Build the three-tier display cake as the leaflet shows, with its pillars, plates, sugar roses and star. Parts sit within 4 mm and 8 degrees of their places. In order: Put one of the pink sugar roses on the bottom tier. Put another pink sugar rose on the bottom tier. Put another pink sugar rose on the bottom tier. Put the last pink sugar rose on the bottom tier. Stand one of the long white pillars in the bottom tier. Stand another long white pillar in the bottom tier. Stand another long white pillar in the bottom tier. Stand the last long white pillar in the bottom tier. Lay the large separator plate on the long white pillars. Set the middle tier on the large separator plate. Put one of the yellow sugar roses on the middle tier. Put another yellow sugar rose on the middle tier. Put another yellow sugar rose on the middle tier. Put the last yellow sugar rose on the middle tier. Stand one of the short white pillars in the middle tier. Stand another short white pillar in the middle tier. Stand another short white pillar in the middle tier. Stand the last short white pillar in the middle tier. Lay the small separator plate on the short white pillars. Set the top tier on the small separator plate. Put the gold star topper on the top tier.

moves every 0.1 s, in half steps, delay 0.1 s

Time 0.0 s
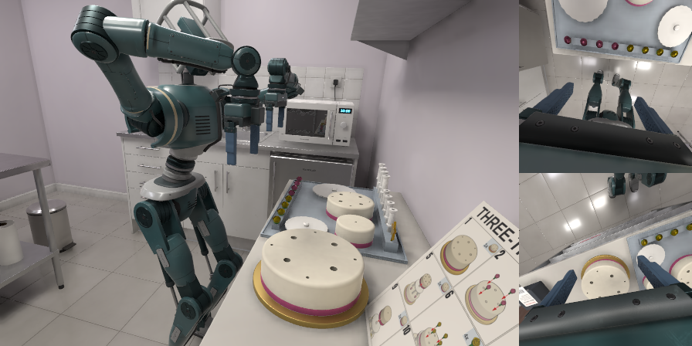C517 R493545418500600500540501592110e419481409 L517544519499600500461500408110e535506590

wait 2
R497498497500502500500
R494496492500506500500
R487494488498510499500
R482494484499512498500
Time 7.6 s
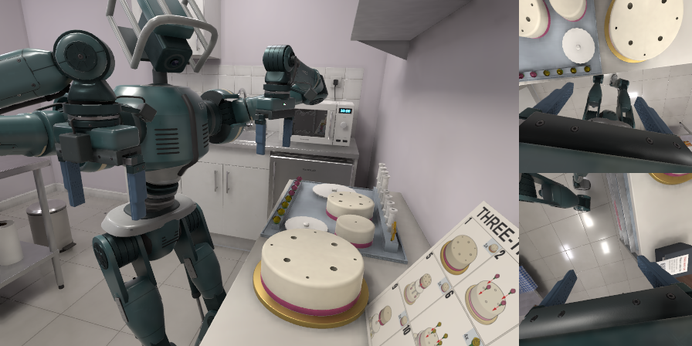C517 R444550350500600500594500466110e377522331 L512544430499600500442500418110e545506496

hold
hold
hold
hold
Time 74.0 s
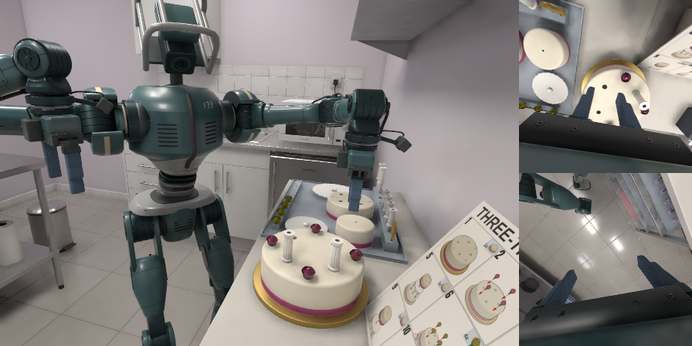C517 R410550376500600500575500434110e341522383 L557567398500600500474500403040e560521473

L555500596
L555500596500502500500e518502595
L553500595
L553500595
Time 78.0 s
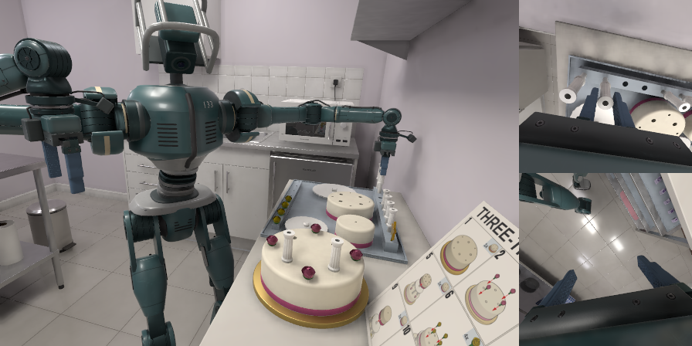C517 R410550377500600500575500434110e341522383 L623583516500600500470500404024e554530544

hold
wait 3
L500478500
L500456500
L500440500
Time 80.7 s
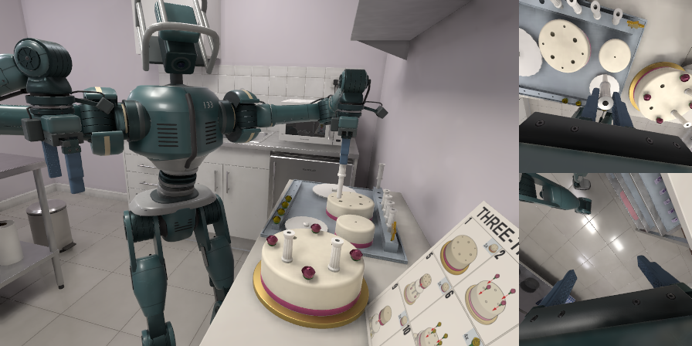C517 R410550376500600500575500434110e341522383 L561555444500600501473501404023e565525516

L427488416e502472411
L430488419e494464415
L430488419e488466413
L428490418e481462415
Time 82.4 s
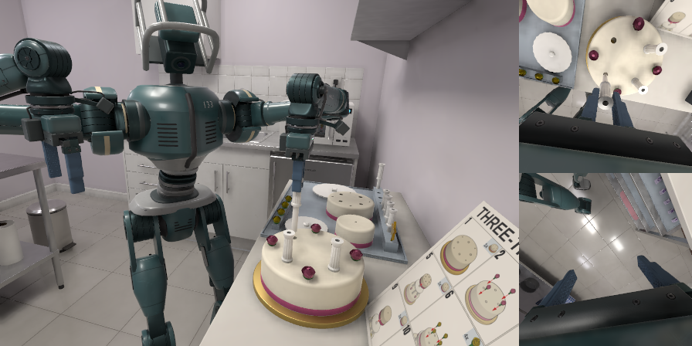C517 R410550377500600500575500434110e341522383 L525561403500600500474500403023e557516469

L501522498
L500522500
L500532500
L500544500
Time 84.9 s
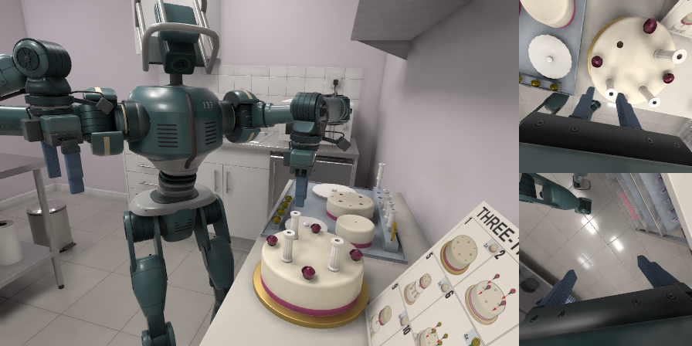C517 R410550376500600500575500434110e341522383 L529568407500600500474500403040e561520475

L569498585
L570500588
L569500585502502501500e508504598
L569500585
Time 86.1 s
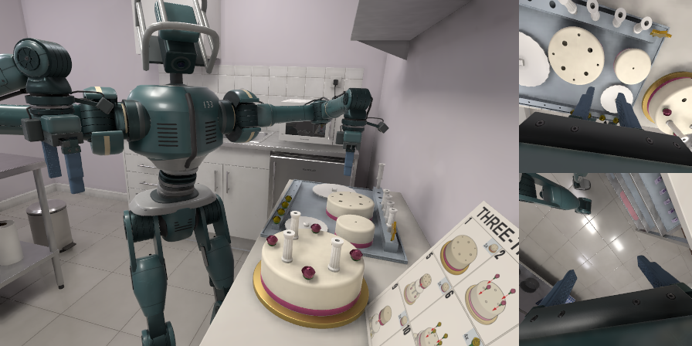C517 R410550376500600500575500434110e341522383 L572566461499600500473500404040e560527533

L569500585
L569500583
L569500585
L569498585
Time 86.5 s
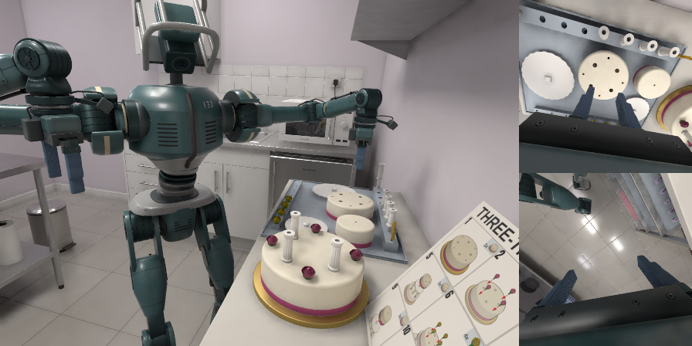C517 R410550377500600500575500434110e341522383 L587566479499600500472500404040e554530544

L569498585501502498500
L567500583e490506514
L569500585e495506509
L567498583e499502502
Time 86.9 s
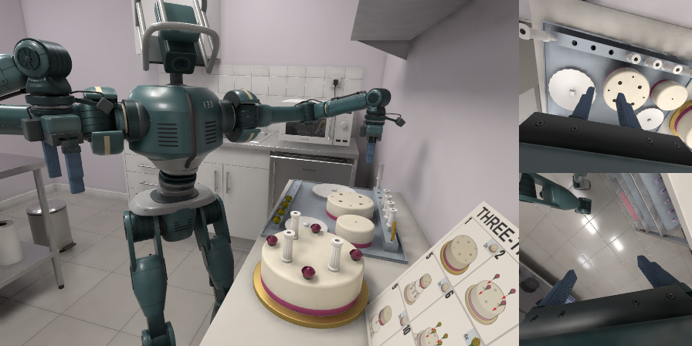C517 R410550377500600500575500434110e341522383 L602566497500600500472500404040e551530549

L569498585e504498495
L569500583e510496488
L570500581501502498500e516494480
L566502578
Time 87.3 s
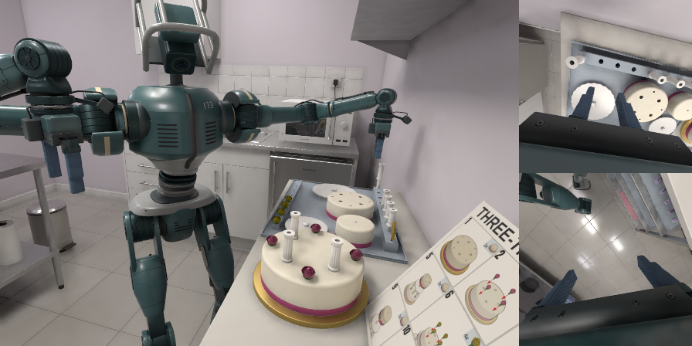C517 R410550377500600500575500434110e341522383 L616566515499600500472500404040e552530548

L549516559
L531530534
L516524515
hold
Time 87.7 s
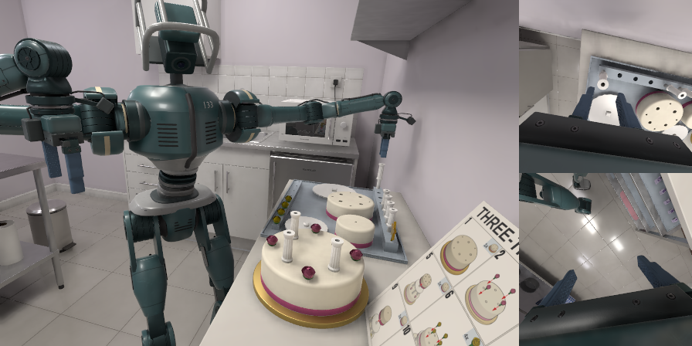C517 R410550377500600500575500434110e341522383 L627569528500600500471500404040e555529543

hold
hold
hold
hold
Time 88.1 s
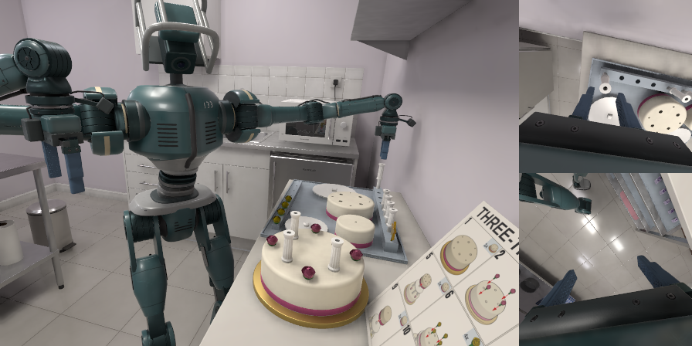C517 R410550377500600500575500434110e341522383 L627570529500600500471500404040e555529543

L500520500
L500540500
L502546501
L502540501
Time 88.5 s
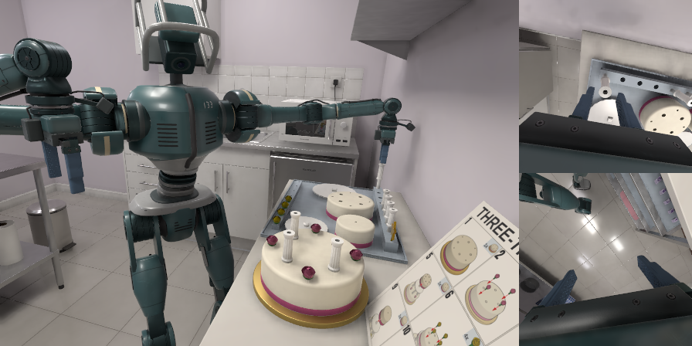C517 R410550377500600500575500434110e341522383 L627575529500600500471501404040e555530544

L500536500
L500530500
L500518500
hold
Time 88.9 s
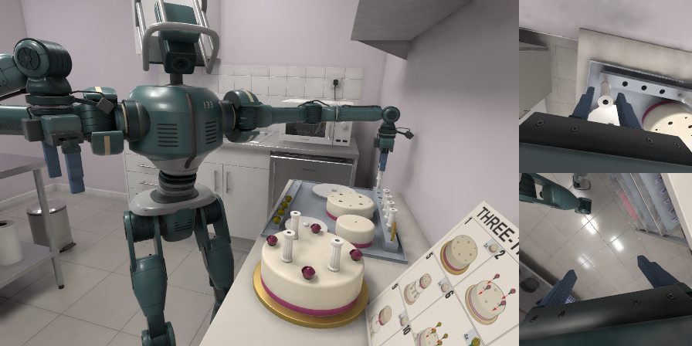C517 R410550377500600500575500434110e341522383 L628583529500600500471500404040e554530545

hold
L500500500500500500477
hold
hold
hold
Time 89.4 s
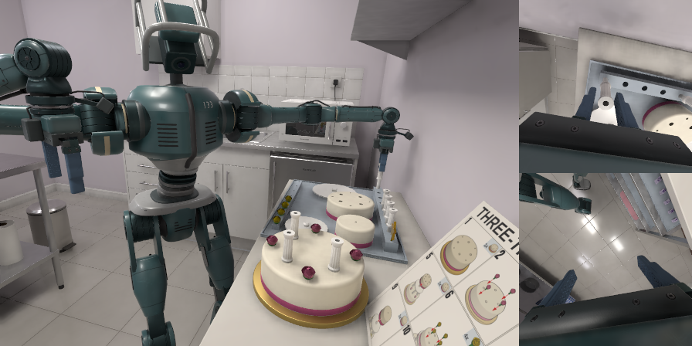C517 R410550377500600500575500434110e341522383 L628583529500600500471500404029e554530545

hold
hold
L500500500500500500493
L500500500500500500504
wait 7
L500478500
L500456500
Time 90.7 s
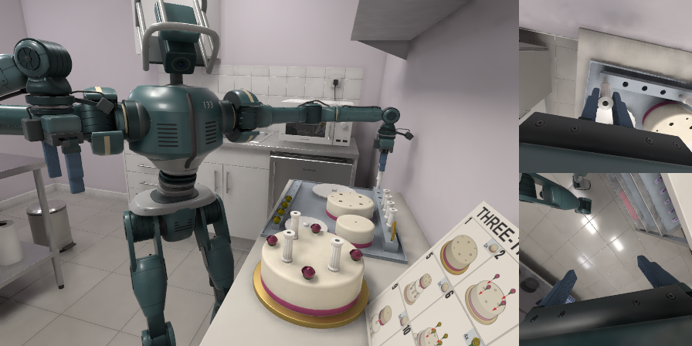C517 R410550377500600500575500434110e341522383 L628583529500600500471500404023e554530545

L498440499
L497436495
L485440475
L467448449
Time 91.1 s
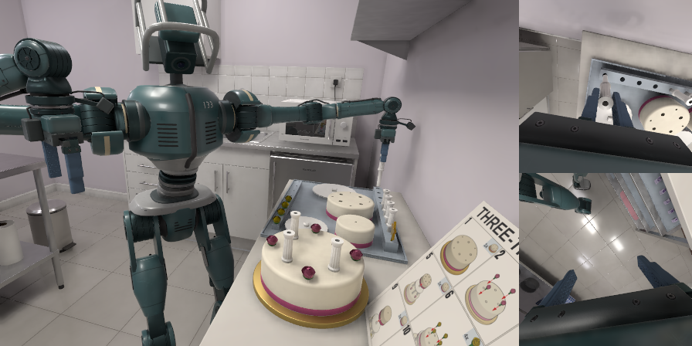C517 R410550377500600500575500434110e341522383 L627571528500600500471500404023e555529544

L454464424
L447482411
L443492404499498502500
L441494403
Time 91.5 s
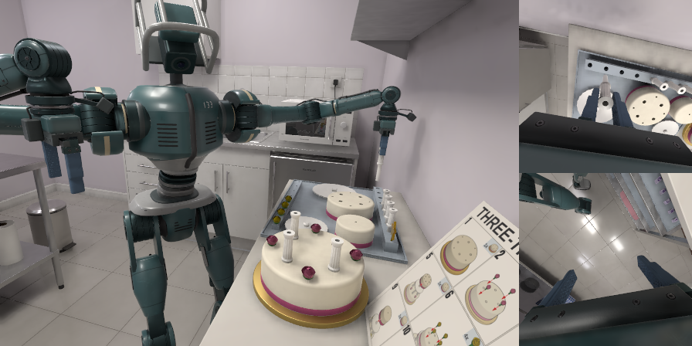C517 R410550377500600500575500434110e341522383 L619563514501600501471501404023e554529545

L441492403
L442492401
L442494401
L443494404
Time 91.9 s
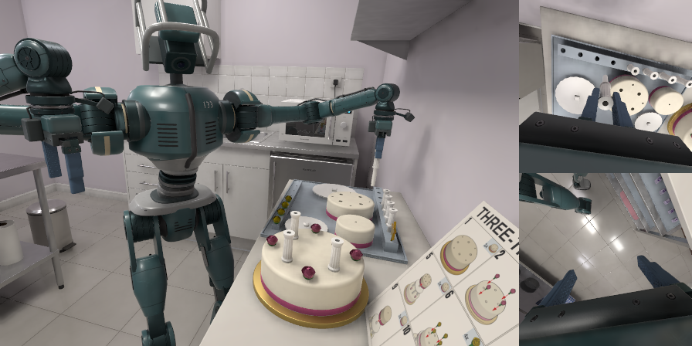C517 R410550377500600500575500434110e341522383 L606562494501600500472501404023e555529544

L443492404499498502500
Re499500502 L444490402e522486454
L442492401e522482448
L443490404e523484444
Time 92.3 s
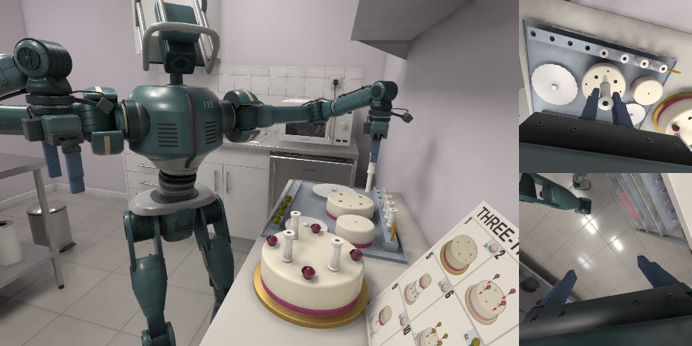C517 R410550377500600500575500434110e341522383 L594560473500600501473501404023e559528535

L443494406500500500500e520484441
L443492404e520486433
L443490404e517486428
L443492404e515486423
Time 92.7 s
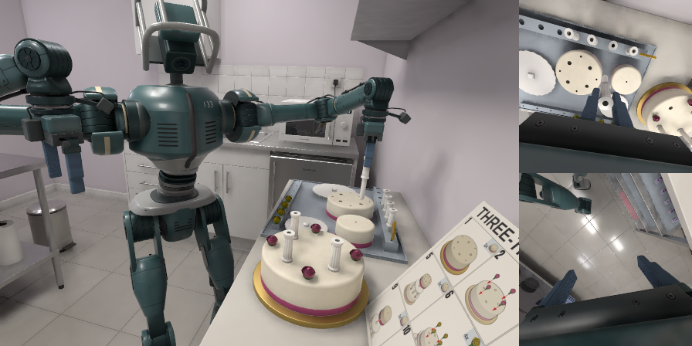C517 R410550377500600500575500434110e341522383 L582559453500600501473501404023e564524522

L443492404500498500500e509482419
L443492404
L444490406
L443490404
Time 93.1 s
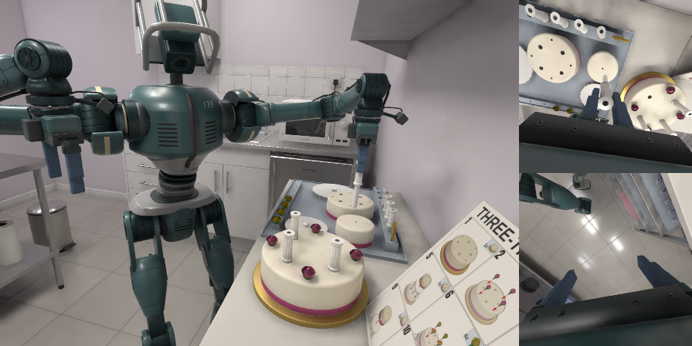C517 R410550377500600500575500434110e341522383 L570557432500600501474501404023e566521504

L443492406
L441492403
L443492404498498499500e474482407
L446496407e468482411
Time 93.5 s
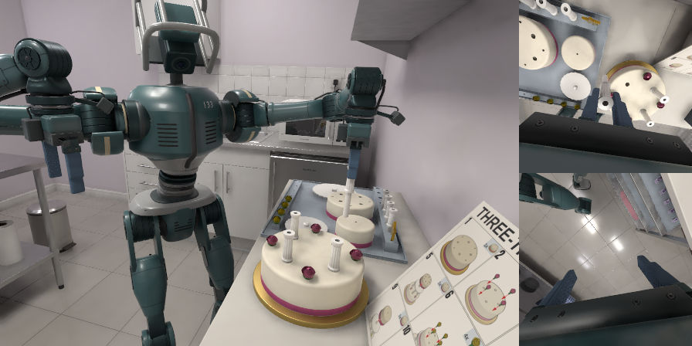C517 R410550376500600500575500434110e341522383 L558555412500600501474501404023e563518484

L460512432
L475528459
L491524483
L499510496
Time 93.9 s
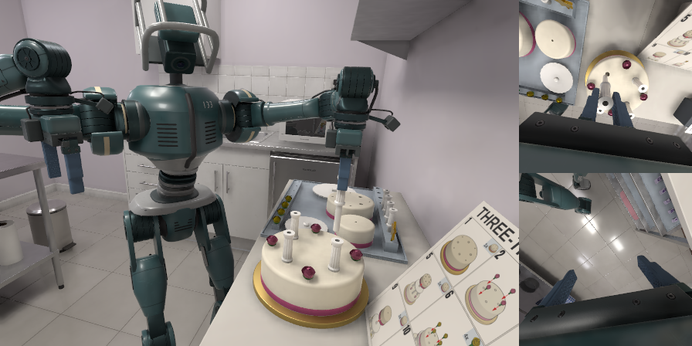C517 R410550376500600500575500434110e341522383 L548558397500600501474501403023e558517470

hold
hold
L500512500
L500522500
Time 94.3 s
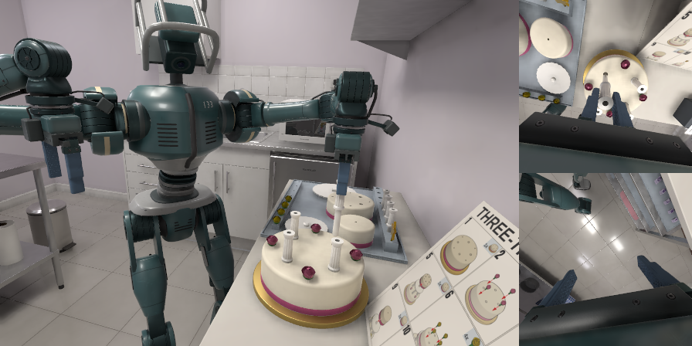C517 R410550376500600500575500434110e341522383 L548559396500600500474500403023e558518470

L502526499
L502522499
L500520500
L500522500
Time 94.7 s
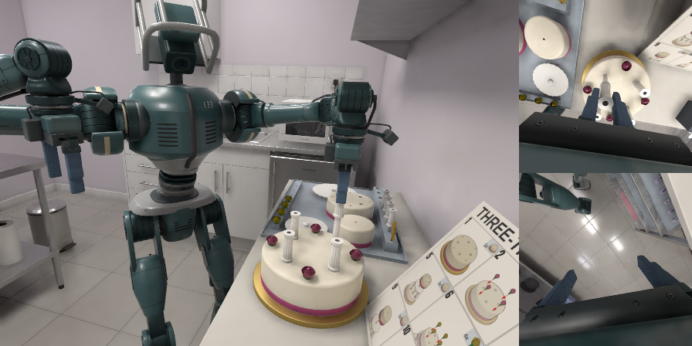C517 R410550376500600500575500434110e341522383 L548564396500600500474500403023e558520470

L500532500
L500544500
L500552500
L502554501
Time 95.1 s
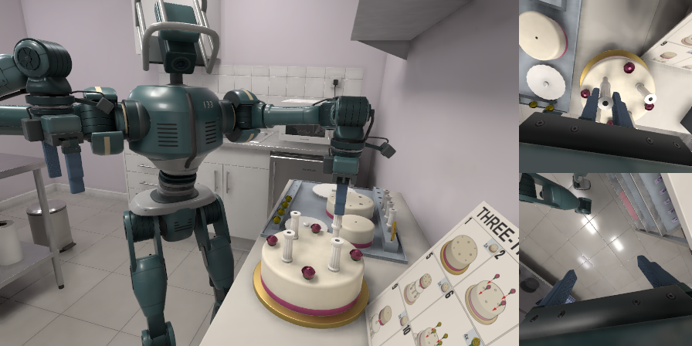C517 R410550376500600500575500434110e341522383 L548572396500600500474500403023e559523470

L502552501e502516501
L500546500
L498526499
hold
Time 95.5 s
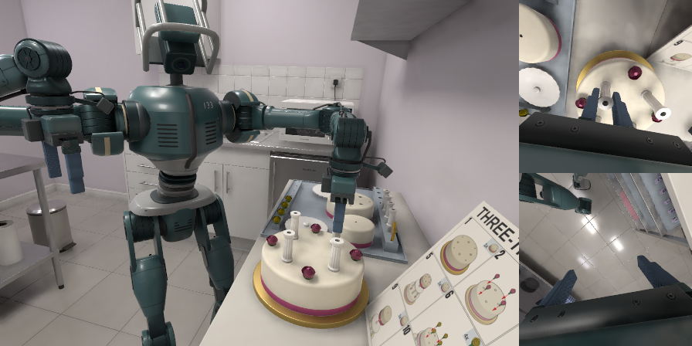C517 R410550376500600500575500434110e341523383 L548582396500600500474500403023e559527471

hold
hold
L500502500499500502517
hold
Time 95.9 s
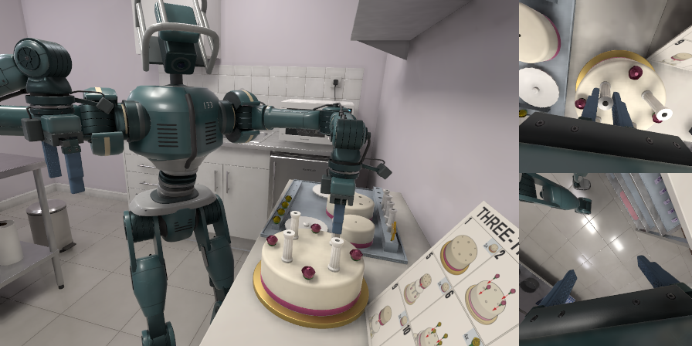C517 R410550377500600500575500434110e341522383 L548582396500600500474500403024e559528471

L501502498500500500500
L500500500
L500492500
L500476500
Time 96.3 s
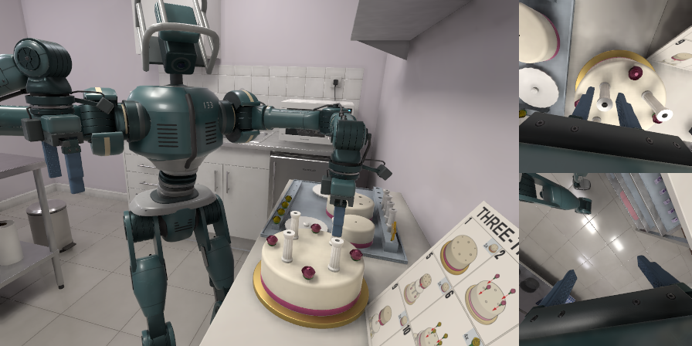C517 R410550376500600500575500434110e341522383 L548582396500600500474500403040e559528471

L500460500
L500450500
L503450518
L511458547
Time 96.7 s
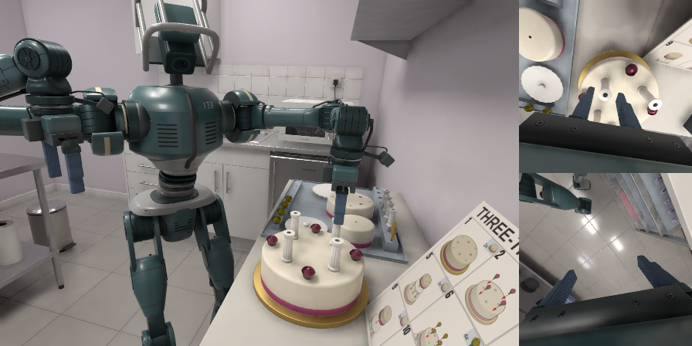C517 R410550376500600500575500434110e341522383 L548574397500600500474500403040e559525471

L521478577
L526502593
L527518600e523510597
L526524602502502501500e517506605
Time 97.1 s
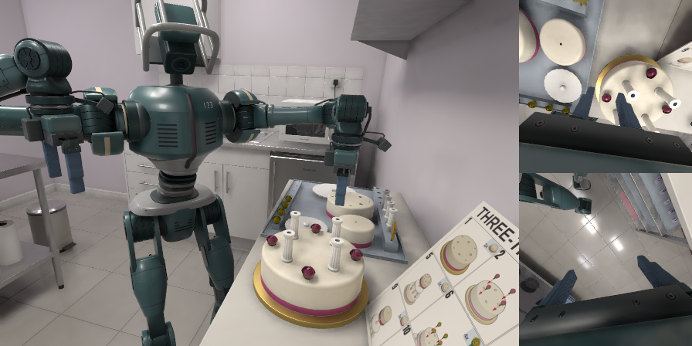C517 R410550377500600500575500434110e341522383 L553571413500600500474500403040e564524484

L527524604
L527522604
L528522602
L526522604
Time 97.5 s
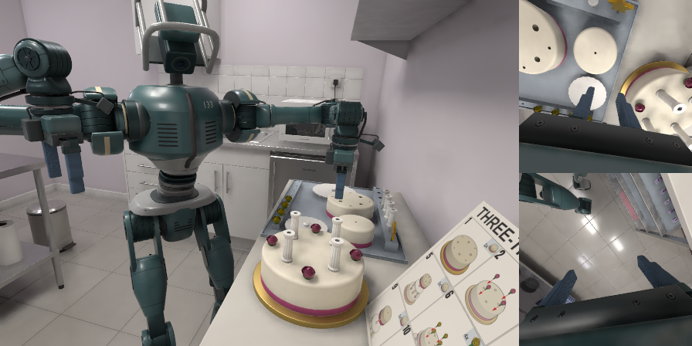C517 R410550376500600500575500434110e341522383 L559575435500600500473500404040e566526507

L526522604
L527522604
L527522604502502501500
L526522602
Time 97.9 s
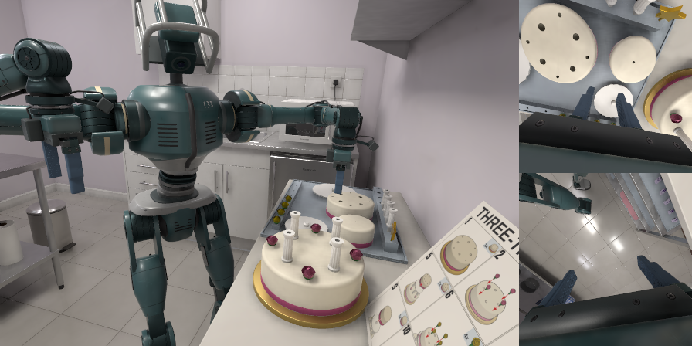C517 R410550376500600500575500434110e341522383 L564580457500600500473500404040e562529529

L527522600
L528522602500500500500
L526520604
Re500500500 L526522604e437506571
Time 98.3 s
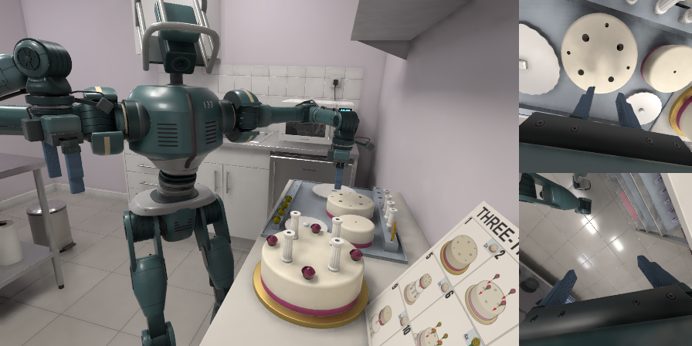C517 R410550376500600500575500434110e341522383 L570584479500600500472500404040e551530549

L526522602500502500500e436508562
L528522602e435506558
L528522602
L526522602
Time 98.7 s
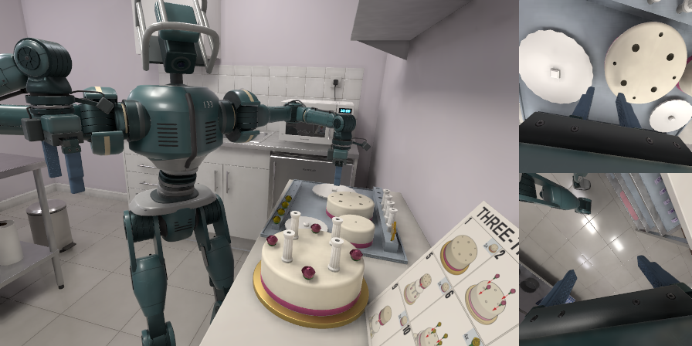C517 R410550377500600500575500434110e341522383 L576589501500600500471500404040e538531563

L526520602
L526522604e450502527
L522528586e463506520
L515538555
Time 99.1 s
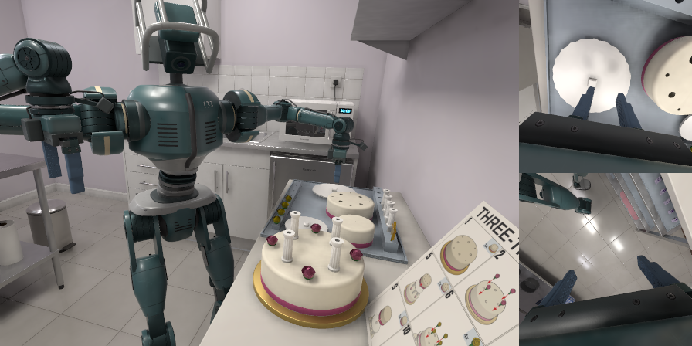C517 R410550377500600500575500434110e341522383 L581593522500600500471500404040e526531571

L508534528502502501500
L503516511
L501504502
hold
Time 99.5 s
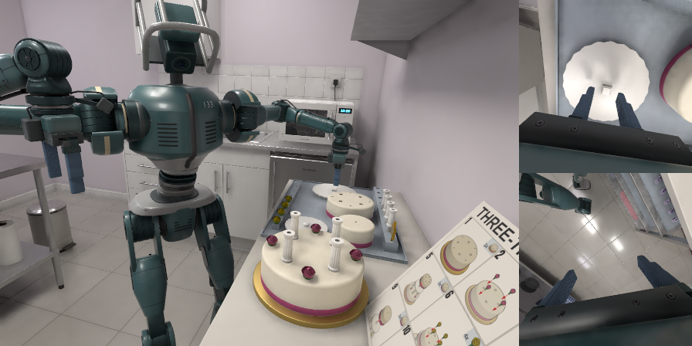C517 R410550376500600500575500434110e341522383 L583599528499600500470500404040e524531572

hold
hold
L494514498
L492530498500498500500
L494536498
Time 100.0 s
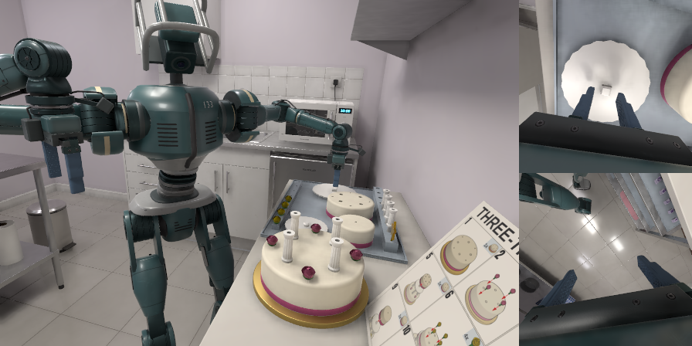C517 R410550376500600500575500434110e341522383 L582601528500600501471500404040e524531572

L498532499
L500520500
hold
hold
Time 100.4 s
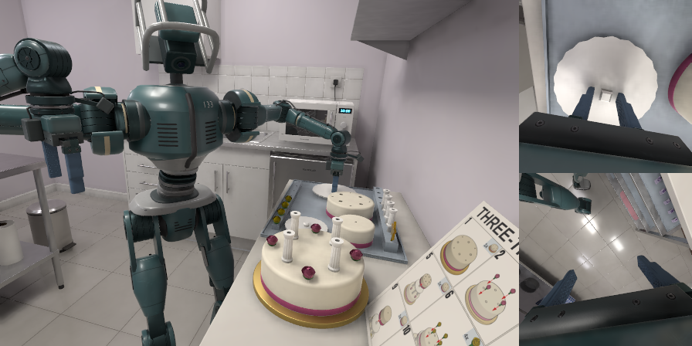C517 R410550377500600500575500434110e341522383 L582606528499600501471500404040e525531571

L500498500500500500471
hold
hold
hold
hold
